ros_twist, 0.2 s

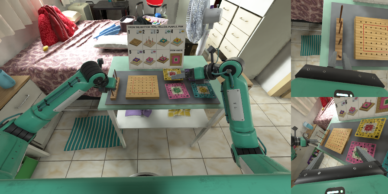R 588 -185 179, 48 66 -58, 54 -74 -41, 110. L 604 183 84, 46 -6 -89, -13 -99 1, 19. Base. Camera 133 -1 557, 65 -1 -76, -2 -100 0

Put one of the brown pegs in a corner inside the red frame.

right_twist: {linear: {x: 0.000, y: 0.000, z: 0.000}, angular: {x: 0.00, y: 0.00, z: 0.00}}
right_gripper: {position: 0.110}
left_twist: {linear: {x: 0.000, y: 0.000, z: 0.000}, angular: {x: 0.00, y: 0.00, z: 0.00}}
left_gripper: {position: 0.000}
cmd_vel: {linear: {x: 0.000, y: 0.000}, angular: {z: 0.00}}
